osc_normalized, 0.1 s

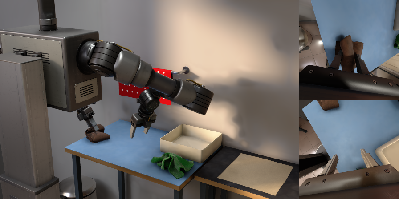R 403 -152 931, 15 40 -91, 94 -34 0, 70. L 463 184 852, 10 -51 -85, -34 -82 45, 40. Base. Camera -900 -1088 1640, 79 53 -32, 55 -83 -1

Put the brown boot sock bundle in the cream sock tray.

[0.004, 0.029, -0.007, 0.007, 0.002, -0.028, -0.28, -0.002, 0.035, 0.075, 0.003, -0.013, -0.028, 0.27, 0.000, 0.000, 0.000]
